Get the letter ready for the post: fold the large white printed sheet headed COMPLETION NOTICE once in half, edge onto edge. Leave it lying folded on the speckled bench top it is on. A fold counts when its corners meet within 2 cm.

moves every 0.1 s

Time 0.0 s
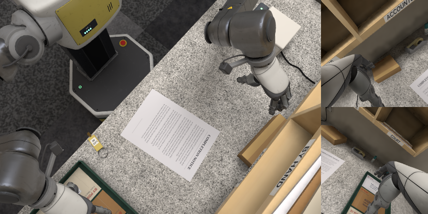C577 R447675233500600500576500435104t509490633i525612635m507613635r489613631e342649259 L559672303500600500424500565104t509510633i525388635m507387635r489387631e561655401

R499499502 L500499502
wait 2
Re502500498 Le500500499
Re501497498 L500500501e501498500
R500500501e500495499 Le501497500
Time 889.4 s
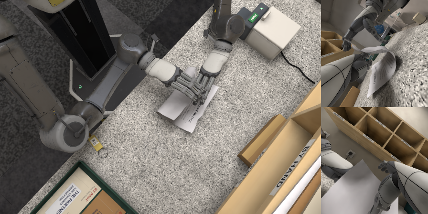C577 R514708317557569456554428457104t506464617i525637616m507638617r488639613e426677277 L535730325502581442555548568037t530395601i529346604m505338614r481344606e543670450

L510501510506497495500
L510500510507497495500
L509500509507497494500
L509501508507496494500
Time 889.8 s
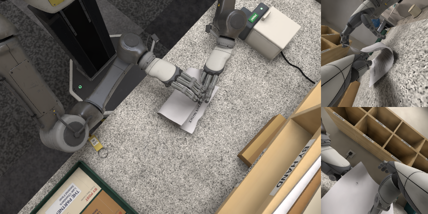C577 R514708317557569456554428457104t506464617i525637616m507638617r488639613e426677277 L540731330511586450555536575037t530395601i529346604m505338615r481344606e548663451

L509501507506497495500
L510501507506498495500
L511501507505499495500
L512501506505499495500
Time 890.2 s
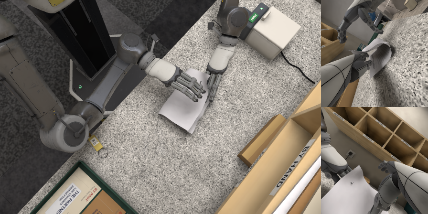C577 R514708317557569456554428457104t506464617i525637616m507638617r488639613e426677277 L545732333519589458555526579037t530395601i529346604m505338614r481344605e552656450

L512502506505500494500
L512501505505500494500
L511501504505500494500
L509502503505500495500
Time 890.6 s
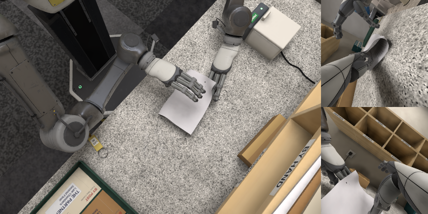C577 R514708317557569456554428457104t506464617i525637616m507638617r488639613e426677277 L551733335527589464557516581037t530395601i529346604m505338615r481344606e556649447

L506502502505499495500
L504502501505499495500
L502503501503500496500
L500504501502500497500
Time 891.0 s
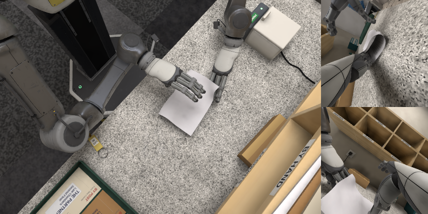C577 R514708316557569456554428457104t506464617i525637616m507638617r488639613e426677277 L553735336532590469557508582037t530395601i529346604m505338615r481344606e559644443

L499504501502500497500
L499503500502500497500
L499502500
hold
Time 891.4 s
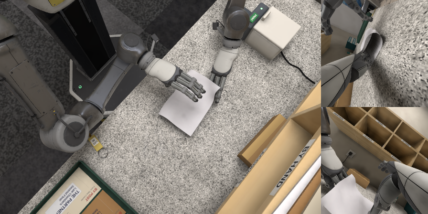C577 R514708317557569456554428457104t506464617i525637616m507638617r488639613e426677277 L554736336535589471557504582037t531395600i529346604m505338615r481344605e559643441

Lt500501501
hold
hold
hold
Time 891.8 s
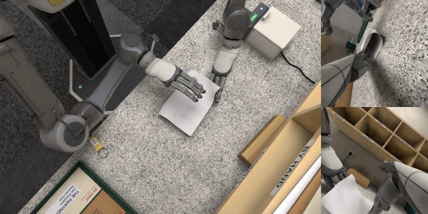C577 R514708317557569456554428457104t506464617i525637616m507638617r488639613e426677277 L554737336535589471557505582037t531395600i529346604m505338615r481344605e559643441

R501500498504499506500 Lt500501502
R504500495508497512500
R505501494510497514500e500487488
R505503495511497514500e502487489 Lt499502502
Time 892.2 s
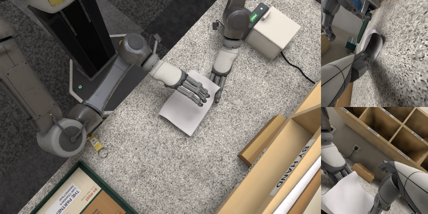C577 R516709315546582466567443452104t506464617i525637616m507638617r488639613e426674274 L553736336535589471557505582037t531395601i529346604m505338615r481344605e559643441

R505505496511497514500e502488490 L499500500
R505507496510497515500e502489491
R504508495510497515500e503488492
R504508496510497514500e504488493
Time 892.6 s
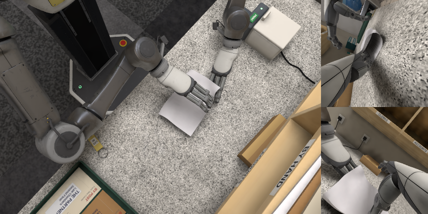C577 R517713314527594481579467448104t506464617i525637616m507638617r488639613e426670270 L554737336535589471557505582037t531395601i529346604m505338615r481344605e559643441

R504510496510498514500e505488493
R504511496510498514500
R504513497510498513500
R503515497508499511500
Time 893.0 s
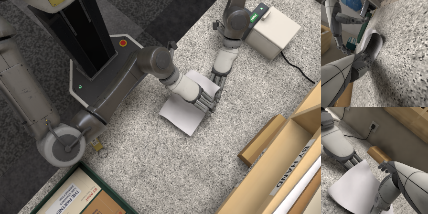C577 R519720314507600495585491447104t506464617i525637616m507638617r488639613e429665268 L553737336535589471557505582037t531395601i529346604m505338615r481344605e559643441

R502518497507500510500
R502518498506500510500
R500516499504500507500
R500513500503500504500e504500502
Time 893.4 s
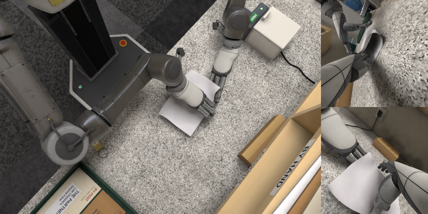C577 R519727313495600503585506447104t506464617i525637616m507638617r488639613e431665269 L554737336535589471557505582037t531395600i529346604m505338615r481344605e559643441

R499511500502500502500e502500501 Lt500501502
R499509500501500502500
R497506500
R497503500 Lt499503503
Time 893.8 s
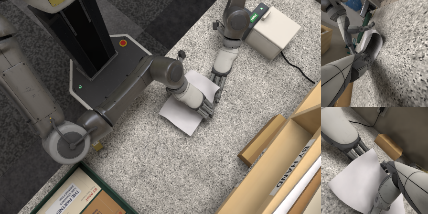C577 R519731313492600505585509447104t506464617i525637616m507638617r488639613e431666269 L553737336535589471557505582037t531395600i529346604m505338615r481344605e559643441

R496502501 Lt499502503
R495501502500500499500
R494501503
R493500503500500499500 Lt499503503
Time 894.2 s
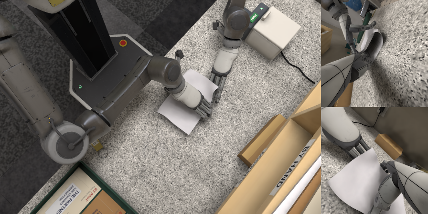C577 R517732314493600504585508447104t506464617i525637616m507638617r488639613e430667270 L553736336535589471557505582037t531395601i529346604m505338615r481344605e559643441

R493500504499500499500
R493500504499500499500
R495500503 Lt500502502
Lt500501502
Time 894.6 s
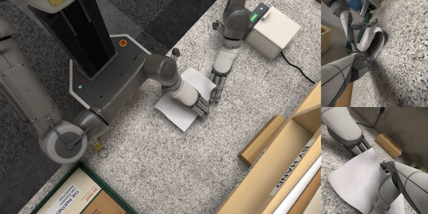C577 R515732315494600503585507447104t506464617i525637616m507638617r488639613e429668270 L553736336535589471557505582037t530395601i529346604m505338615r481344605e559643441

Lt499503503
Lt500501502
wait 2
R499498500 L499500500500500498500t499502502
L499499500500500497500
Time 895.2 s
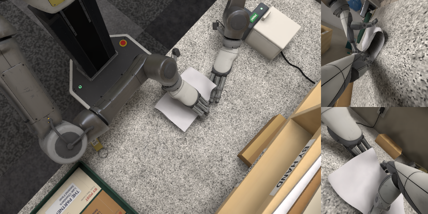C577 R515732315494600504585507447104t506464617i525637616m507638617r488639613e429668270 L554736336535589471557505582037t531395600i529346604m505338615r481344605e559643441

L499499500500500496500t499503503
R498498500 L499498499501500496500t499502502
R498498500500500499500 L499498499501500496500t499503504
L499499500500500496500t499503504
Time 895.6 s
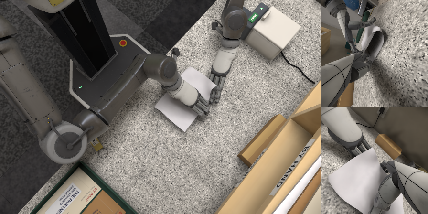C577 R515731315495600503585506447104t506464617i525637616m507638617r488639613e429668270 L554736336539587471557502582038t530396601i529346604m505338615r481344606e560642440

R499499500
Lt499502502
L499500500501500499500
hold
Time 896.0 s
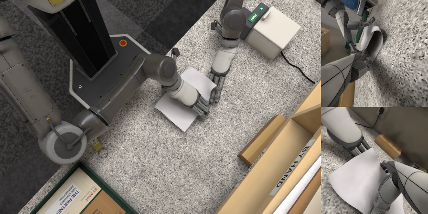C577 R515731315495600503585506447104t506464617i525637616m507638617r488639613e428668270 L554736336541586471557501582038t530395601i529346604m505338615r481344606e560642440

Lt500501502
hold
R497499501 Lt500502502
R496500502
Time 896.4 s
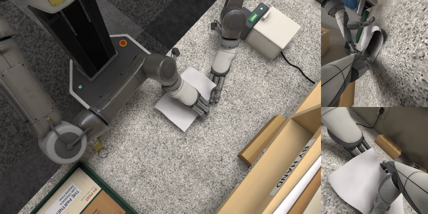C577 R515731316495600503585506447104t506464617i525637616m507638617r488639613e428668270 L554736336541587471557501582037t530395601i529346604m505338615r481344605e560642440

R495500502
R495500502 Lt500501501
R494500502499500499500
R494500503
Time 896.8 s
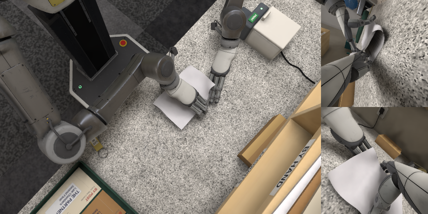C577 R514731317495600503585506447104t506464617i525637616m507638617r488639613e427669270 L554736336541587471557501582038t530396601i529346604m505338615r481344605e560642440

R495499503
R495499503 Lt500500501
Lt500499500
Lt500499499
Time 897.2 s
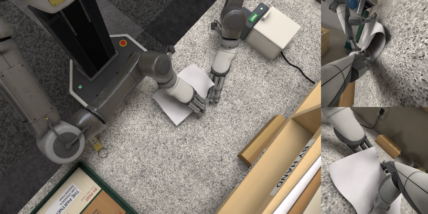C577 R512731318496600503585505447104t506464617i525637616m507638617r488639613e427670270 L554736336541587471557501582037t531395601i529346604m505338615r481344605e560642440

Lt500500499
Lt500501500
hold
Lt500501502
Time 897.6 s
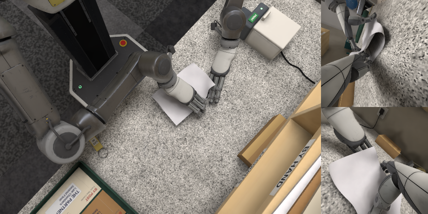C577 R512731317496600503585505447104t506464617i525637616m507638617r488639613e427670270 L554736336541587471557500582037t531395599i529345604m505338615r481344605e560642440

Lt500501502
R499499501500501500500 L499500500500501500500t500499500
R502496503502505502500e508498503 L501501499500506502500t500500499
R505493504503508503500e514498506 L503503497500510505500t500500499
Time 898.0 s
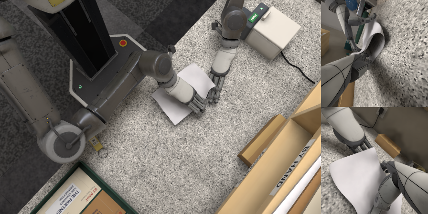C577 R512731318495600504583507445104t506464617i525637616m507638617r488639613e428670271 L554736336539587470560501580036t531394599i529345604m505338614r481344605e560642440

R507492505503510504500 L504503496500512506500t500500501
R506494505503510504500 L503502496500512506500t500499500
R505494504503510504500 L502500496500512505500t500500501
R504496502503510504500 L501502495502512504500t500501502
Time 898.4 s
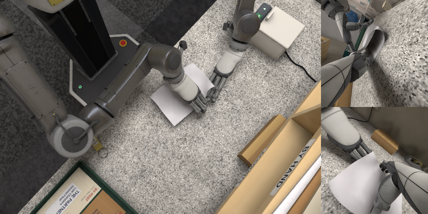C577 R515728320490599510574514434104t506464617i525637616m507638617r488639613e433670274 L554737334526590464573507568036t531394599i529345604m505338615r481344605e559645439

R504497502503510504500 L501502493503512503500
R502499501503509503500 L501501492504511503500
R500499501501507501500 L500499494504511502500
R498499500 L499499496504510501500t499503503
